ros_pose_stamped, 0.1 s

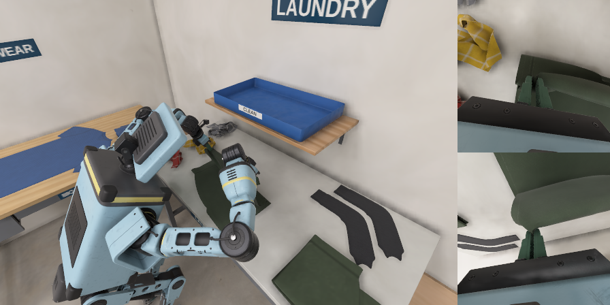R 566 -262 185, 50 1 -87, -1 100 0, 4. L 578 127 134, 44 0 -90, -1 -100 0, 10. Base. Camera 73 -795 860, 46 66 -59, 80 -60 -6
right_pose: {position: {x: 0.5657, y: -0.2621, z: 0.1845}, orientation: {x: -0.004, y: 0.966, z: 0.003, w: 0.258}}
right_gripper: {position: 0.0035}
left_pose: {position: {x: 0.5775, y: 0.1266, z: 0.1337}, orientation: {x: 0.974, y: -0.003, z: 0.227, w: 0.002}}
left_gripper: {position: 0.0100}
base: {forward: 0.0000, left: 0.0000, turn_left: 0.000}

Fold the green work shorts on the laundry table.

right_pose: {position: {x: 0.5503, y: -0.2639, z: 0.1773}, orientation: {x: -0.004, y: 0.981, z: 0.002, w: 0.192}}
right_gripper: {position: 0.0050}
left_pose: {position: {x: 0.5733, y: 0.1260, z: 0.1293}, orientation: {x: 0.986, y: -0.003, z: 0.166, w: 0.002}}
left_gripper: {position: 0.0053}
base: {forward: 0.0001, left: 0.0000, turn_left: 0.000}
